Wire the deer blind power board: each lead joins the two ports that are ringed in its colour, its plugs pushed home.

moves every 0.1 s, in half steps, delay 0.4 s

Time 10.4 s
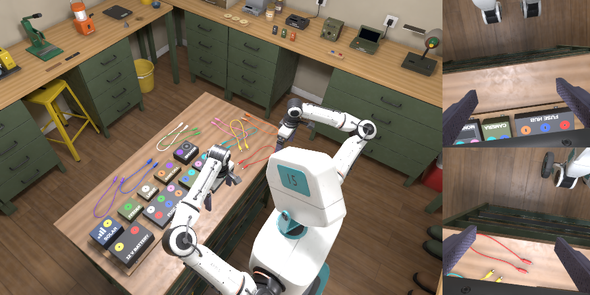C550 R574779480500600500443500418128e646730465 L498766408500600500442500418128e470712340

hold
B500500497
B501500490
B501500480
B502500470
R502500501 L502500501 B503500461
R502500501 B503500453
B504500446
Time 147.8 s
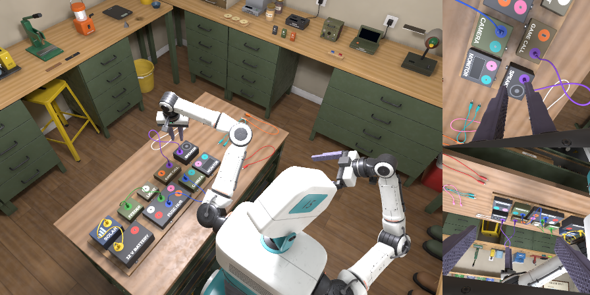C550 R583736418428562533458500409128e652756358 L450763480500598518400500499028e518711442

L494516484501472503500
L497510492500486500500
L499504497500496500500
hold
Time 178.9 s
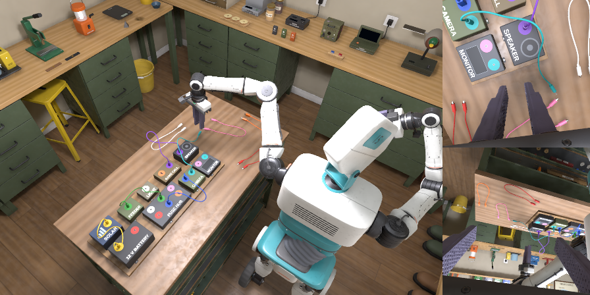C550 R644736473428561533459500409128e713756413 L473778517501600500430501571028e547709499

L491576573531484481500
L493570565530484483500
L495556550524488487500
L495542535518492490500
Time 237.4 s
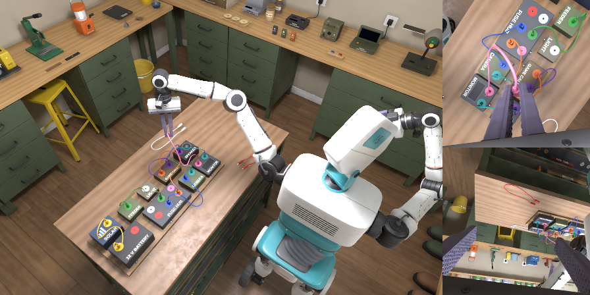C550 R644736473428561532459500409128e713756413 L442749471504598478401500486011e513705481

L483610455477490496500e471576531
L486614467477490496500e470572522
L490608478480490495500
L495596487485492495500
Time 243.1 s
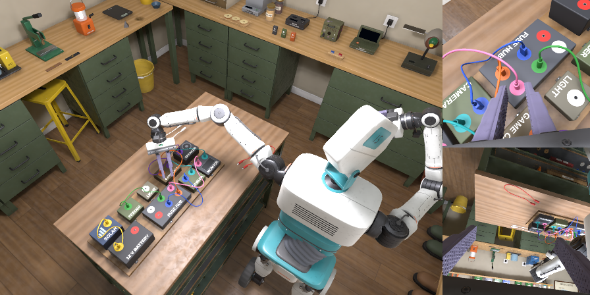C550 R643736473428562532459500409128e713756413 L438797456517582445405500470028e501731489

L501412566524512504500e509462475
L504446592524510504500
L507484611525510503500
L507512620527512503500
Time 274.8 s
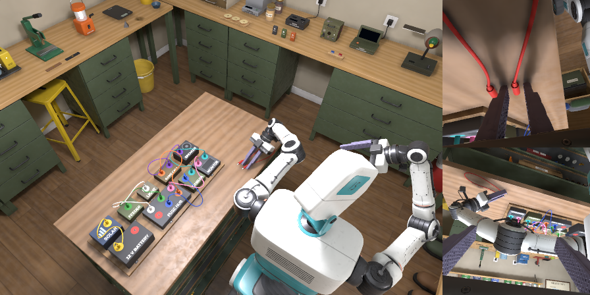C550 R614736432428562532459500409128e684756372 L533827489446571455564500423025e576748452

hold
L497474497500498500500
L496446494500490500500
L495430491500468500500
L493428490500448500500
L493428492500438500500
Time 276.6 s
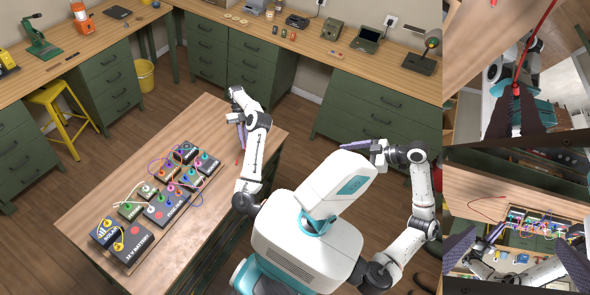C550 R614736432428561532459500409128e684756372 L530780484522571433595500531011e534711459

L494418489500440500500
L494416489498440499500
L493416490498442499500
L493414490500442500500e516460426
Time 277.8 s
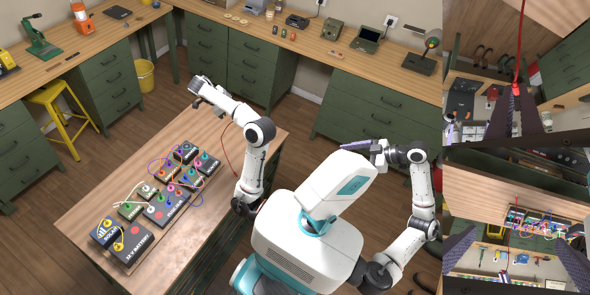C550 R614736432428562532459500409128e684756372 L525723477569571511484500599011e532679416

L497456497500474500500e514502478
L498476499500486500500
hold
L500500500
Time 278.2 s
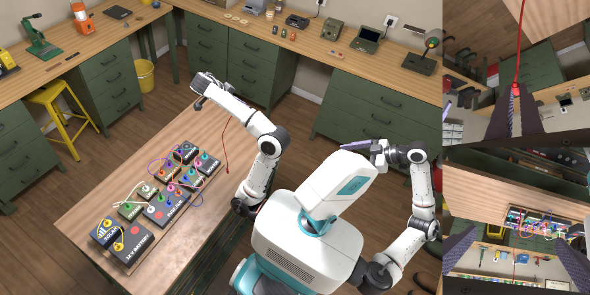C550 R614736432428562532459500409128e684756372 L524704474559571538446500584011e541679406

hold
hold
hold
L500502500
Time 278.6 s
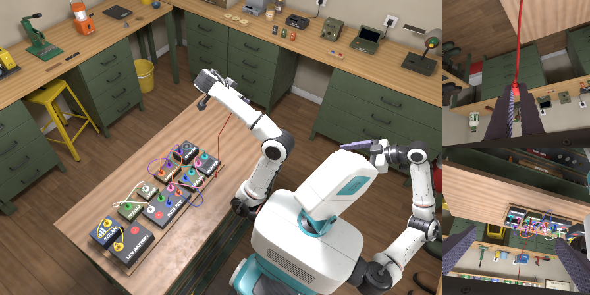C550 R614736432428561532459500409128e684756372 L524698474554571545436500577011e543679403

hold
hold
hold
hold
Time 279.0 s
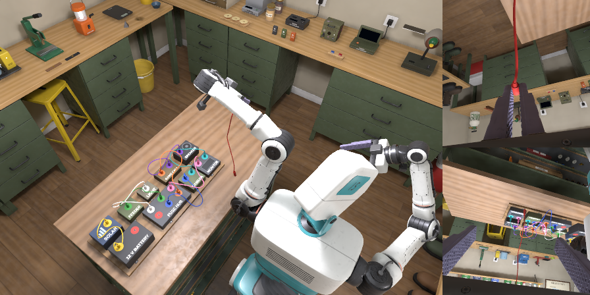C550 R614736432428561532459500409128e684756372 L524698474554571545436500577011e543679403

hold
hold
B499500500
L498500499 B493500500
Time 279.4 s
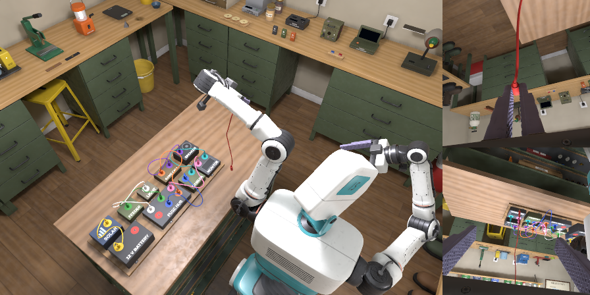C550 R614736432428561532459500409128e684756372 L524699474554571545436500577011e543679403

B482500500
B471500500
B460500500
B451500500
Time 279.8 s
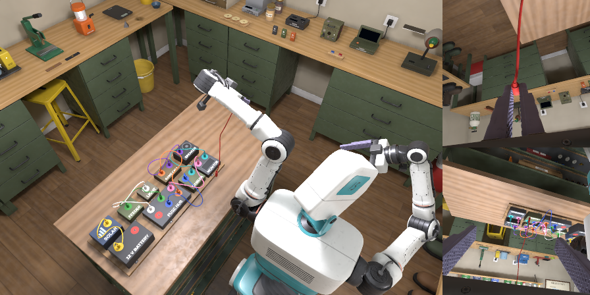C550 R614736432428561532459500409128e684756372 L524699474554571545436500577011e543679402

B445500499
B440500499
B437500500
B437500500
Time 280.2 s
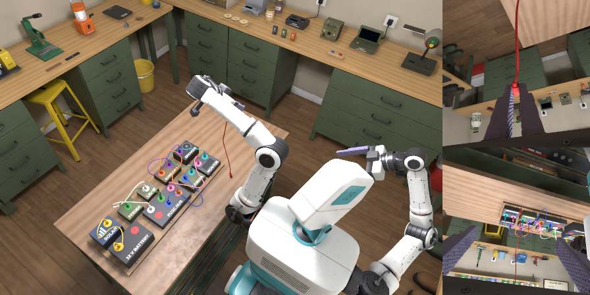C550 R608736422428561532459500409128e677756363 L517699464554571545436500577011e536679393

B439500500
L502500501 B442500500
B448500500
B456500500
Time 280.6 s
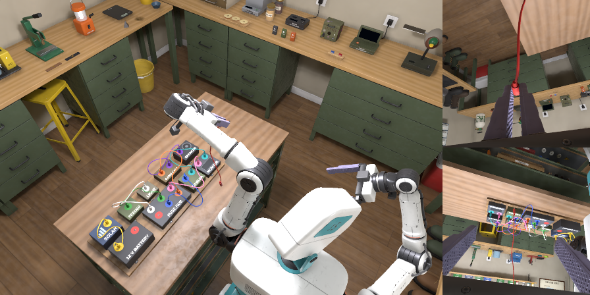C550 R592736401428561532459500409128e662756341 L502699442554571545436500577011e521679371

B465500500
B476500499
B487500499
hold
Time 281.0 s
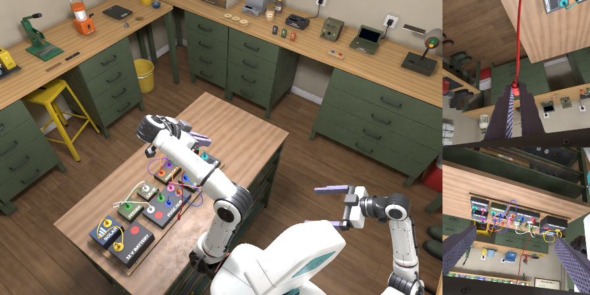C550 R577736379428561533459500409128e647756319 L486698420554571545436500577011e506679350

hold
hold
hold
hold
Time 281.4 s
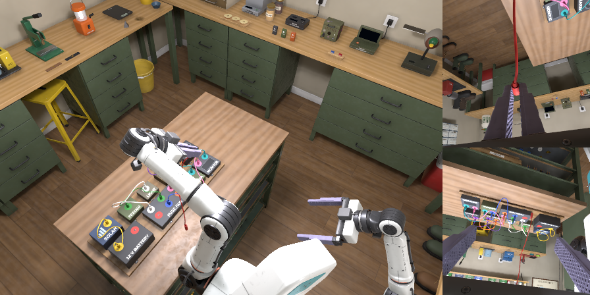C550 R570736369428562533459500409128e640756310 L480698411554571545436500577011e500679340

hold
hold
hold
hold
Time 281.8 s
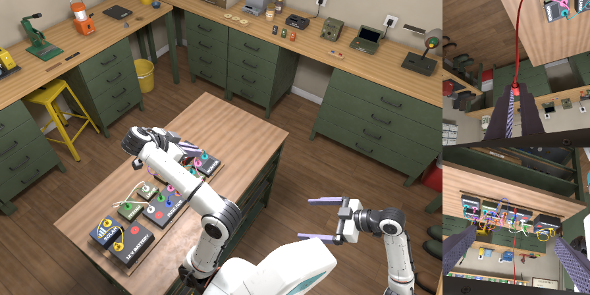C550 R571736370428561533459500409128e640756310 L480699412554571545436500577011e500679340

hold
hold
hold
hold
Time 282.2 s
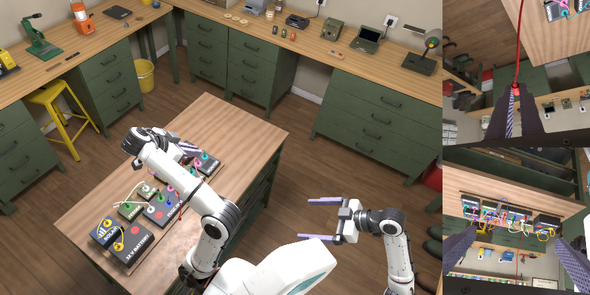C550 R571736370428561533459500409128e640756310 L480699411554571545436500577011e500679340

L497504497
L485524484499500502500
L468546470496500505500
L453566459492500507500
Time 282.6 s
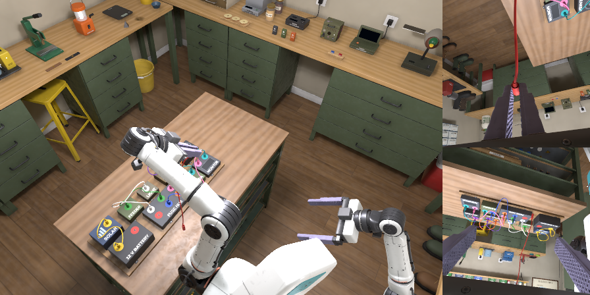C550 R571736370428562533459500409128e640756310 L480699411554571545436500577011e500679340

L444580453491500511500
L442584449489500515500e506502511
L440584449485500518500e507504523
L438584452482500520500e509508539
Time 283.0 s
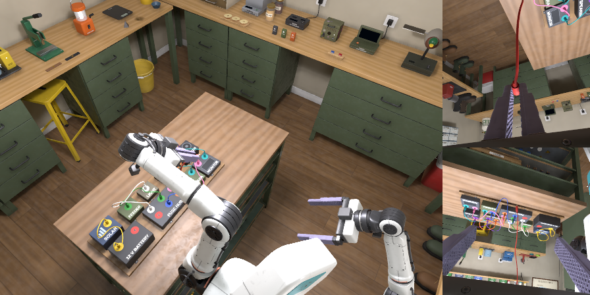C550 R571736370428561533459500409128e640756310 L477704408553572544436500577011e500679339

L437584454480500524500e506508540
L436582458480500526500e507510547
L435580460477500527500e509516559
L431580464475500530500
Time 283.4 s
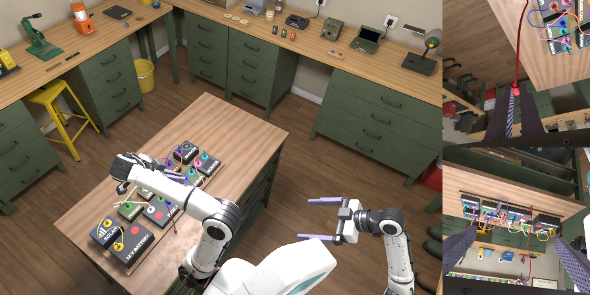C550 R571736370428561533459500409128e640756310 L464722397546580538436500577011e500679341

L429578468474500532500
L425572477472498533500
L422566489471498535500e505526562
L418556511470500537500e504534570
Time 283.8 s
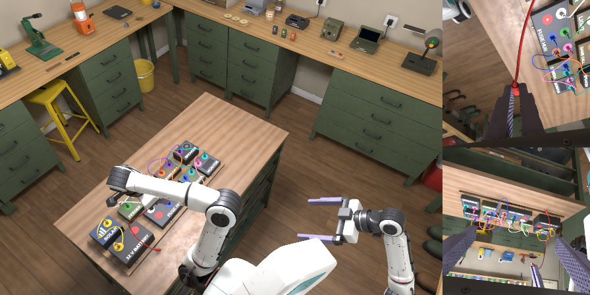C550 R571736370428561533459500409128e640756310 L450741387531592525436500577011e502682352

L418546531469500539500e504548583
L425550539469500539500
L434562538470500541500
L446572533469500543500
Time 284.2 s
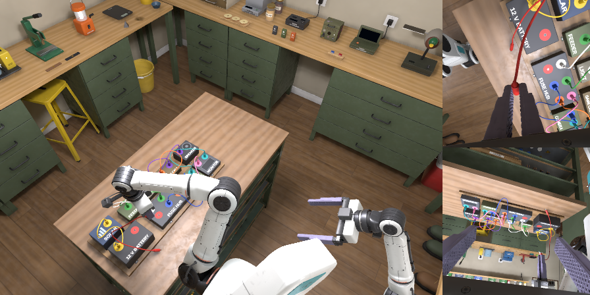C550 R571736370428561533459500409128e640756310 L433757382507600504436501577011e502686364

L459576528468500541500
L470574522470500537500
L477566516474502534500e536610542
L484554510479502528500e528590526
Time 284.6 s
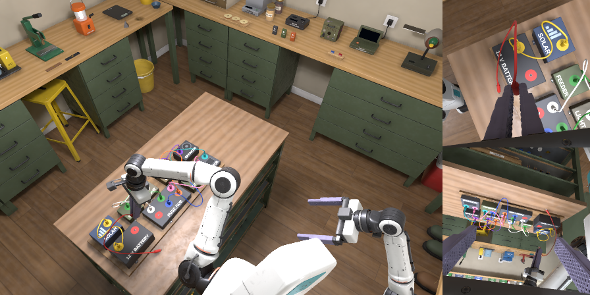C550 R571736370428562533459500409128e640756310 L416769389478595480436501577011e504700384

L491540505485500519500
L497522503493500510500
L499506502498500504500
hold
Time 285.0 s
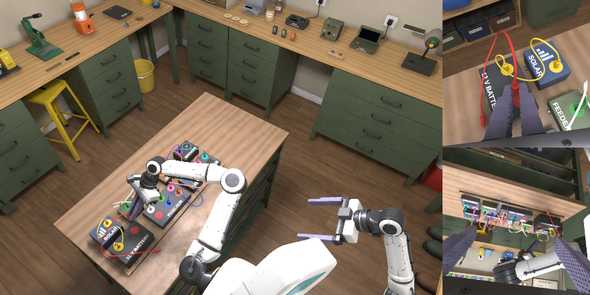C550 R571736370428562533459500409128e640756310 L409785393452577459436501577011e512726398

hold
hold
hold
hold
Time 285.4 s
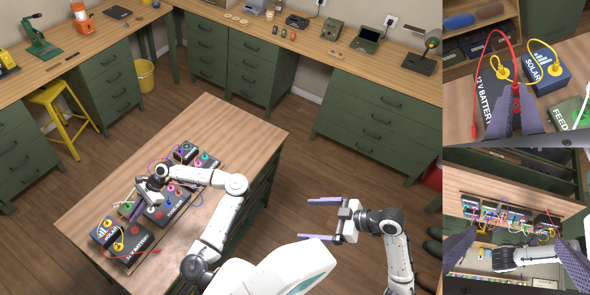C550 R571736370428562533459500409128e640756310 L407791394444569453436500577011e515736400

L502500501
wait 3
L504520495
L506540492
L506546492
L505544494
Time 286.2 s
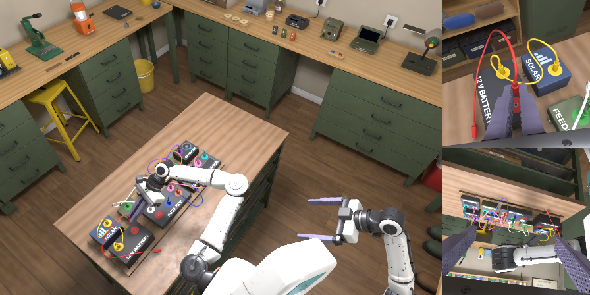C550 R571736370428561533459500409128e640756310 L407791394445569453436500577011e515736400

L502534496
L501524498
L500520500
L500518500
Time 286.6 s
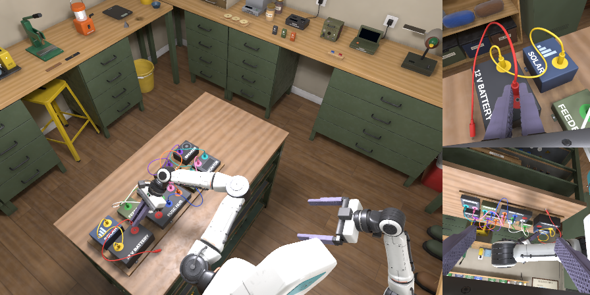C550 R571736370428562533459500409128e640756310 L409799393444569453436500577011e516739400

L500516500
L500516500
L502516501
L502520501
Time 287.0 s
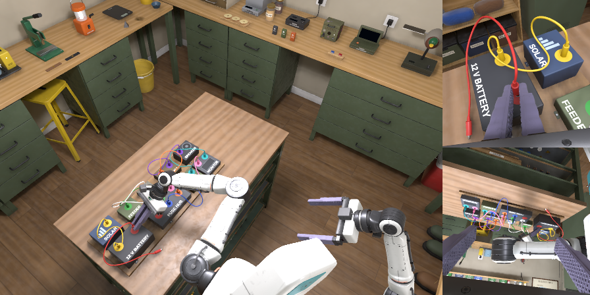C550 R571736370428561533459500409128e640756310 L409804392445569453436500577011e516743401

L502526501
L504526502e495498502
L504532502
L504538502
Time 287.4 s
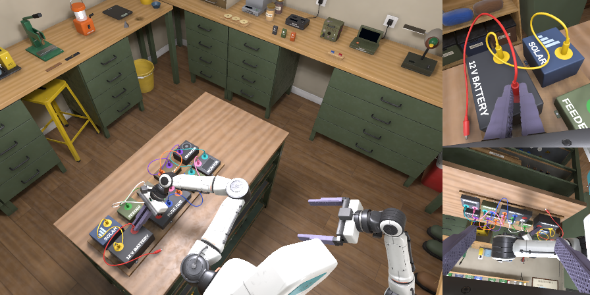C550 R571736369428561533459500409128e640756310 L409806392444568453436500577011e516745401

hold
L505534504
hold
hold
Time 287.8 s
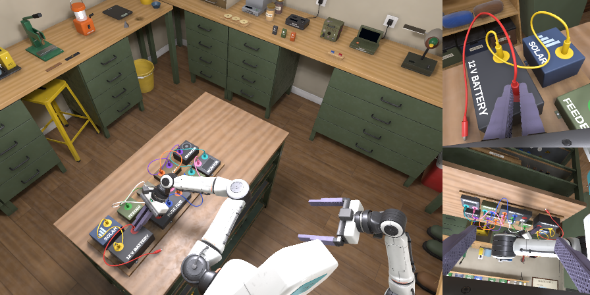C550 R571736369428561533459500409128e640756310 L409808392442566453436499577012e517746401

L502516501502500496500
L500500500501500498517
L500496500500500500500
hold
hold
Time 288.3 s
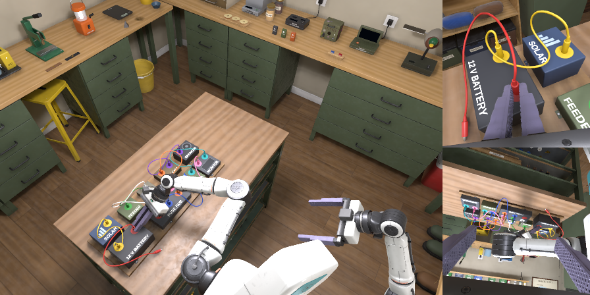C550 R571736369428561533459500409128e640756310 L409808392442566452436500577011e517747401

L504496502
L513482510
L526460520501500498500
L539430524507500490500
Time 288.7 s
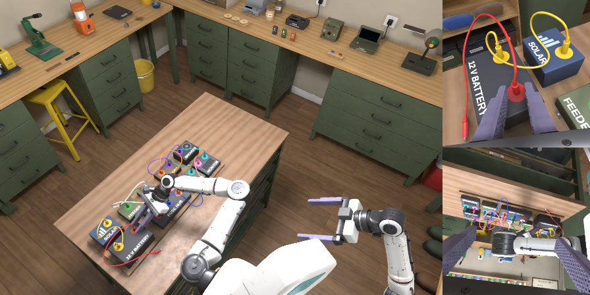C550 R571736370428561533459500409128e640756310 L409807392441565452436500577028e518747400

L545408522515502481500e511404472
L540400509522502471500e492372464
L531400494528502462500e471358452
L525402478532502459500e457360439
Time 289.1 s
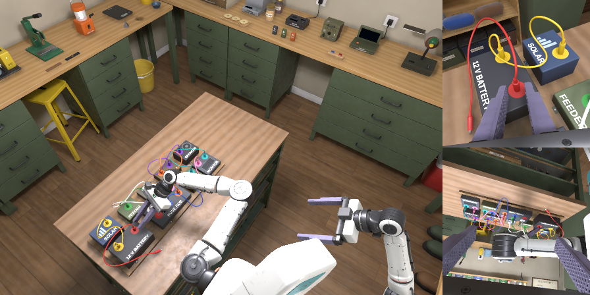C550 R571736370428562533459500409128e640756310 L413801395443567453437500577028e520745399

L523410464532502458500
L530454443532502458500
L537508429532502459500
L533554436530502459500
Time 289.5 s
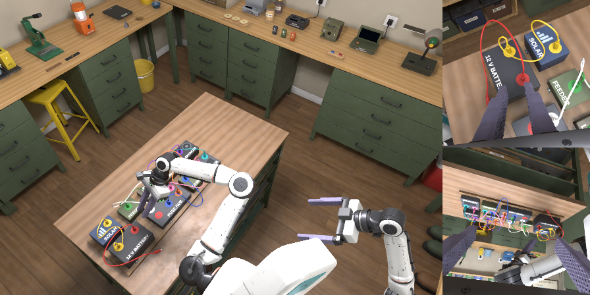C550 R571736370428561533459500409128e640756310 L421778396461587469438500579028e518718390

L527582451530502459500e401436447
L517598466531502457500e370452467
L513602477530502459500e349484504
L509598484526502461500e346514529
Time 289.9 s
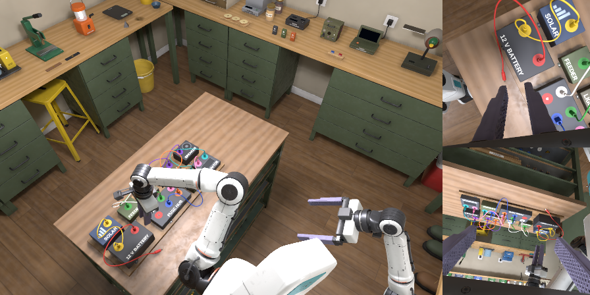C550 R571736370428561532459500409128e640756310 L428772383491599494440499580028e508694374

L506586492524502467500e355538535
L502568495520502474500e379546529
L500550496515502482500e409544521
L499528497509502491500e453526512
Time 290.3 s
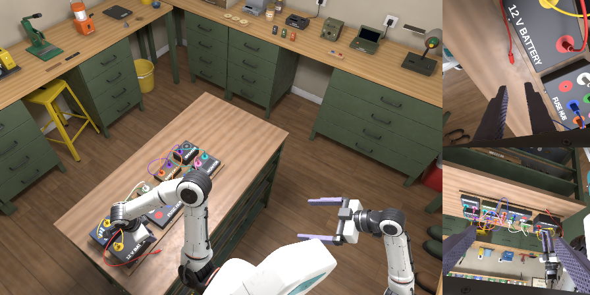C550 R571736369428561533459500409128e640756310 L432794376524596517441500581028e481684367

hold
hold
hold
L503526499497498501494e493520525
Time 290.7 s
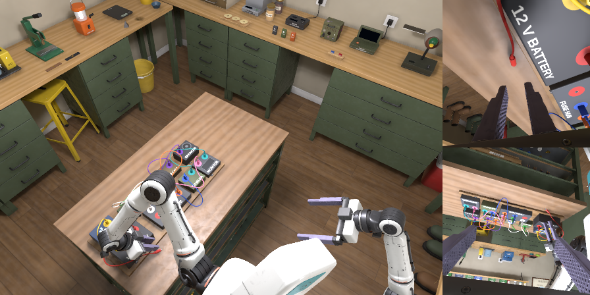C550 R571736370428561533459500409128e640756310 L433808375541586529442500582028e453693373

L504552495e483544547
L503560497497498501500e478556549
L501556498e480554544
L501546498e484548536
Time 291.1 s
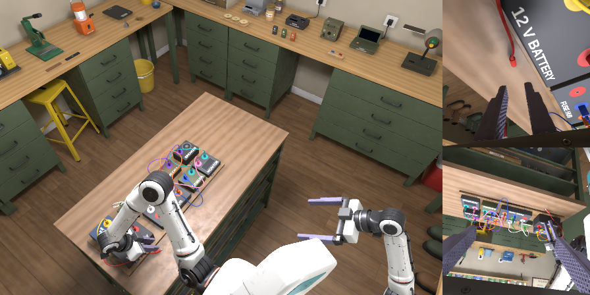C550 R571736370428561533459500409128e640756310 L433809375541586530442499582028e451694374

L500538500e488540527
L500528500e489526515
L500518500
L498510499
